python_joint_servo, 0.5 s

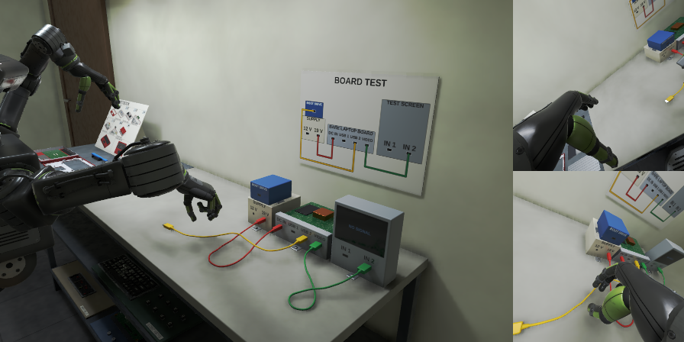R joints 121 56 -120 128 -118 76 -77, 458 -231 74, 6 9 -99, 91 -42 2, 30, tips 15 24 125, 24 69 126, 6 69 125, -10 40 66, -21 39 59. L joints 142 41 -80 111 108 -104 73, 332 132 359, 0 0 -100, -100 0 0, 96, tips 15 12 123, 21 -106 124, 4 -106 125, -13 -107 122, -28 -104 102. Torso joints 327. Base. Camera -61 -1048 521, 63 71 -31, 75 -67 0
right.servo_j([2.120, 0.969, -2.096, 2.228, -2.057, 1.323, -1.347])
right.gripper.move(0.030)
right.move_thumb(0.015, 0.024, 0.125)
right.move_index(0.024, 0.069, 0.126)
right.move_middle(0.006, 0.069, 0.125)
right.move_ring(-0.010, 0.040, 0.066)
right.move_little(-0.021, 0.039, 0.059)
left.servo_j([2.471, 0.718, -1.396, 1.943, 1.883, -1.814, 1.280])
left.gripper.move(0.096)
left.move_thumb(0.015, 0.012, 0.123)
left.move_index(0.021, -0.106, 0.124)
left.move_middle(0.004, -0.106, 0.125)
left.move_ring(-0.013, -0.107, 0.122)
left.move_little(-0.028, -0.104, 0.102)
torso.move(0.327)
base.move(0.000, 0.000, 0.000)

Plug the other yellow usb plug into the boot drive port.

right.servo_j([2.071, 0.832, -2.043, 2.352, -2.083, 1.116, -1.490])
right.move_index(0.023, 0.069, 0.126)
left.servo_j([2.471, 0.719, -1.396, 1.946, 1.882, -1.813, 1.282])
torso.move(0.328)
